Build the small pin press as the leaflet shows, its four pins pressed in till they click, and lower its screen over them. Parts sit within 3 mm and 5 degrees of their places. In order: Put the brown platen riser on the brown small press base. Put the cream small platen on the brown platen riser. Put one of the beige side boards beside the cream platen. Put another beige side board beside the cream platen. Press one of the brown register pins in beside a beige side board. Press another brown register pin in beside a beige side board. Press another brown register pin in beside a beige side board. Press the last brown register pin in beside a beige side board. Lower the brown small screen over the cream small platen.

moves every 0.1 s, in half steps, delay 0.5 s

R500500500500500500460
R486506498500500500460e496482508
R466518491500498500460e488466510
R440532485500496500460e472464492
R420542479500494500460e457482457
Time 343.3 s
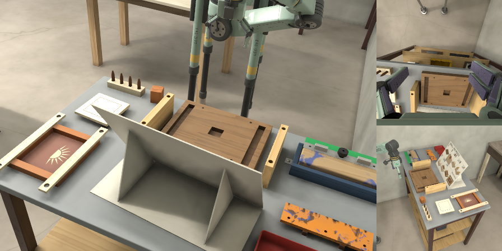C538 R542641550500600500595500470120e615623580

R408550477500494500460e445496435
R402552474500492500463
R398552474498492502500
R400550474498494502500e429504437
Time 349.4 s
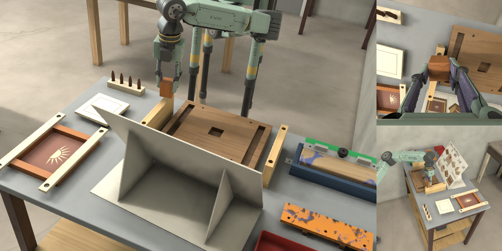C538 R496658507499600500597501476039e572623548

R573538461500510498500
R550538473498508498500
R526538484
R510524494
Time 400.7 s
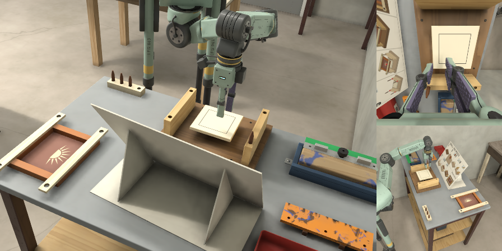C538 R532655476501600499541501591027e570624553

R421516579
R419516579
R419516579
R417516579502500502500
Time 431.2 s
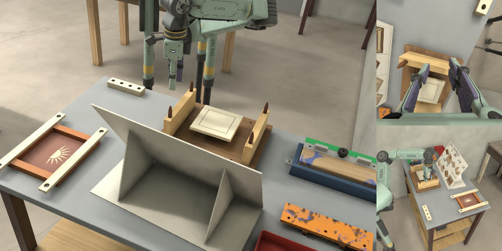C538 R496654504502600500510500599042e568616556

R417532433498454500500
R417530433498454500500
R415530433498454502500
R417532433496454502500
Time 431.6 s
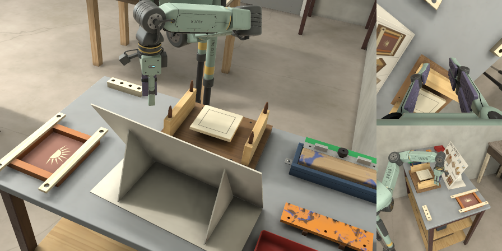C538 R479660490501600500477500597042e554618541

R419532435496454500500
R417530433498454500500
R417530435498454502500
R425528439498458502500
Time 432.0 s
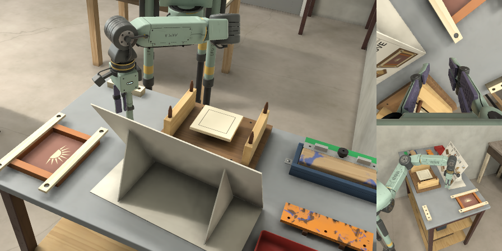C538 R462666476501600501447500585042e536620530

R437524447498464500500
R451520459496472500500
R462516469496480500500
R480510482496490500500
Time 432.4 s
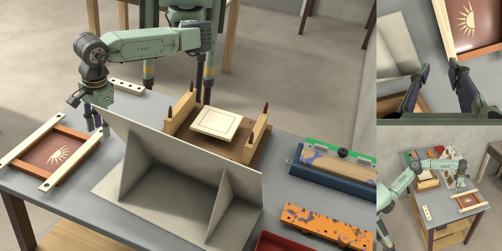C538 R445672463501600501423500563042e514624523

R492504492498496500500
R500502498
hold
R500504500
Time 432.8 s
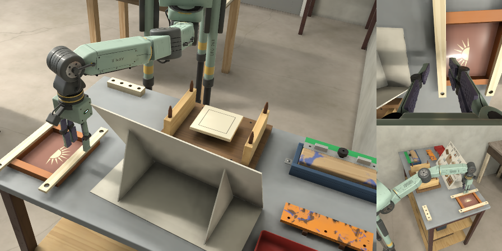C538 R433676453500600501410500544042e491631521

R500516502
R502530502
R502540502
R500544500
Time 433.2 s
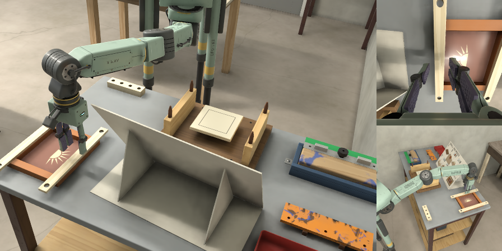C538 R432677452500600500409500541042e486632522

R500540500
R500532500
R500518500
hold
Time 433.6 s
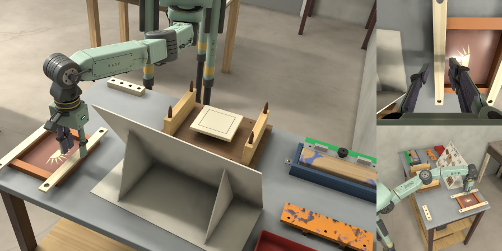C538 R432681452500600500409500541042e488633521

hold
R500498500500500500460
R500498500500500500460
R500500500500500500460
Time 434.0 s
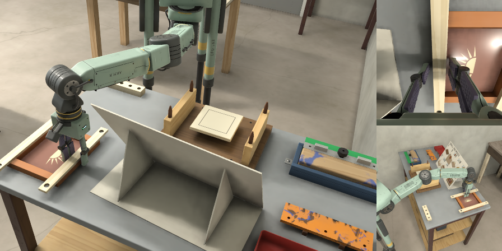C538 R432688452500600500409500541042e491636520

R500500500500500500463
hold
hold
hold
hold
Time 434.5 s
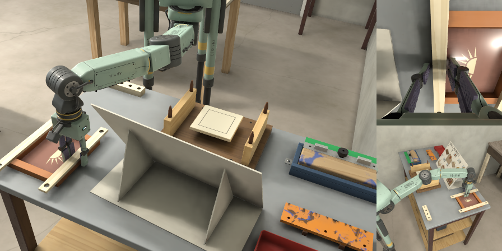C538 R432688452500600500409500541037e491637520

hold
hold
R504478502
R510454508500504500500
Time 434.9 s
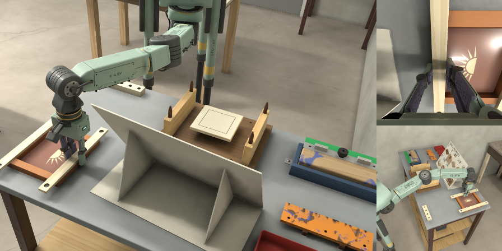C538 R432688452500600500409500541025e491637520

R528436526500518502500
R545430545502530502500
R563426551502538500500
R567426549502540500500
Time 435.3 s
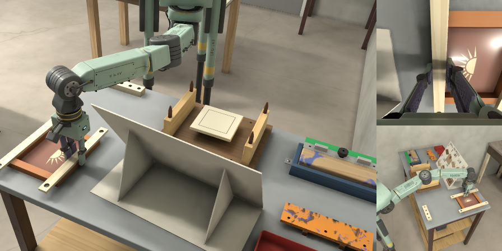C538 R432688452500600500409500541025e491637520

R573428543502540500500
R579428535504540500500
R584426527504540500500
R584428521502540500500
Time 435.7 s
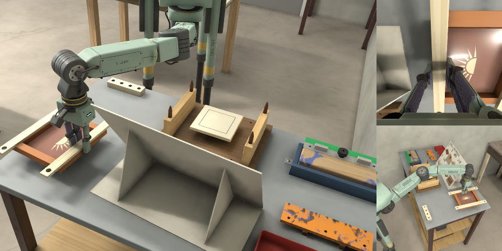C538 R437678457500600499414501551025e500630521

R590440517502540500500
R596454514502542500500
R608474508502548500500
R612488504502550500500
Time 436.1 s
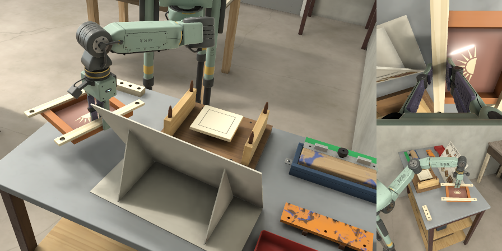C538 R452663466500600499432501573025e518621525

R612498502502550500500
R610500500502550500500
R612500496502550500500
R612498494502550500500
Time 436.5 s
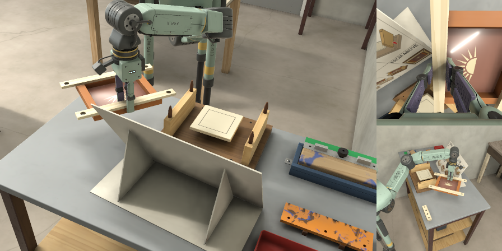C538 R470650469500600499456501590025e531616530

R612494492502550500500
R606494492502548498500
R590512493502540498500
R568532495502530498500
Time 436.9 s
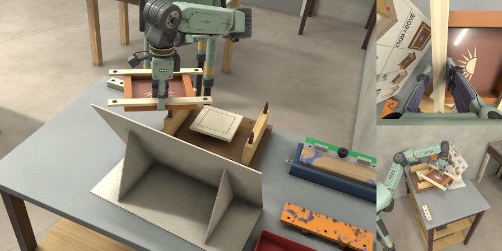C538 R493649470500600499491501600025e547618536

R538542497500516498500
R516540498500506500500
R502524500
R500508500502500500500
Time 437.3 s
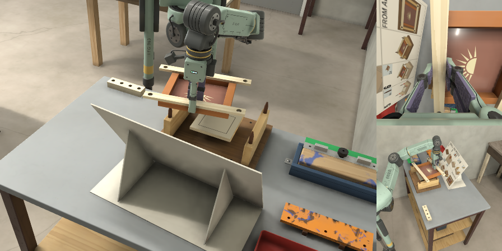C538 R515648468500600500527501596025e557621541

hold
hold
hold
hold
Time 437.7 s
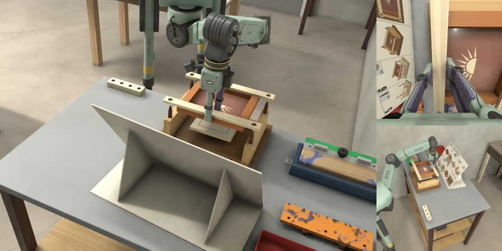C538 R525656468500600499541501591025e563626544

R500504502
R500508502
R500510502
R500510502
R500510500
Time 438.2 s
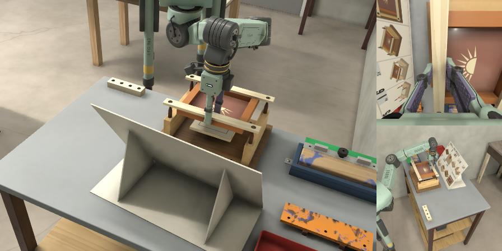C538 R525657468500600500541500591025e563627544

R500510500502500500500
R500512500
R500512500
R500510500
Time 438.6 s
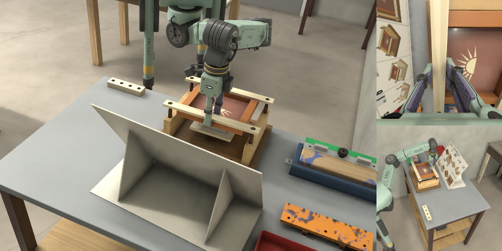C538 R525659468500600500540501591025e564628544

R500510502
R500510502
R500510500
R500510500
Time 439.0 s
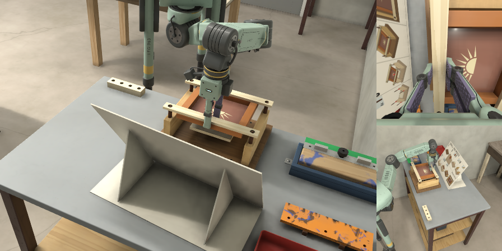C538 R525661468499600500540500591025e565629544

R500512500
R500512500
R500510500
R500510500
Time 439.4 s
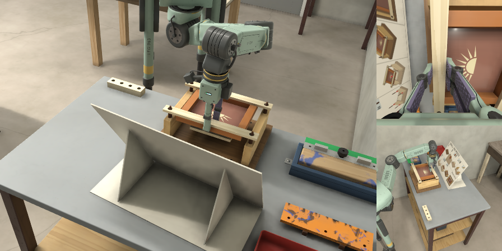C538 R525664468499600500541500591025e565630544

R500510500
R500510502
R500508502
R500504500
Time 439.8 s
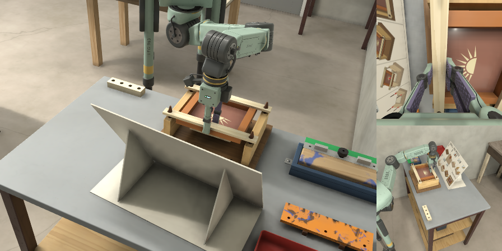C538 R525666468499600500541500591025e566631544

hold
R500500500
hold
R500502500500500500517
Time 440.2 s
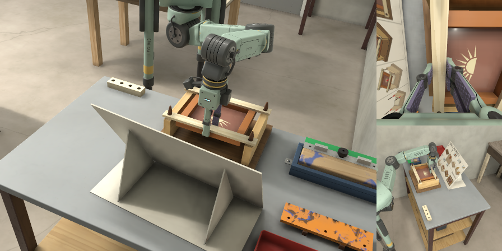C538 R525669468499600500541500591025e567633544

hold
hold
hold
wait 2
R500496500
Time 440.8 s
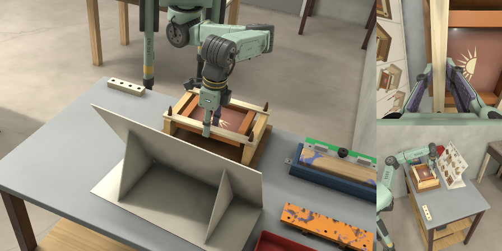C538 R525669468499600500541500591025e567633544

R500476500
R500450500
R500422500
R500406500
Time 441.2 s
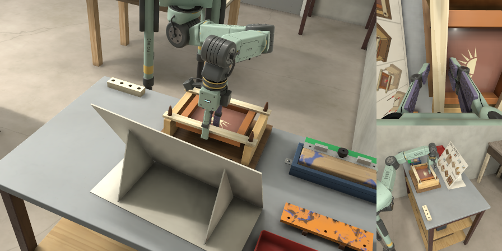C538 R525669468499600500541500591042e567633544

R498406502
R498414500
R500432500
R500450500
